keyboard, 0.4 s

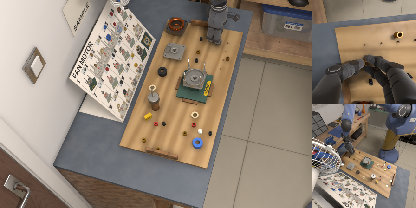R 135 1294 1048, 1 100 0, -45 0 -89, 0, tips 0 -10 176, 15 13 178, -15 10 178. Base. Camera 1330, -9 87 49, 100 10 0

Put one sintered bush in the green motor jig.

> a11 r35 s24 q1 middle 0 -1 -1
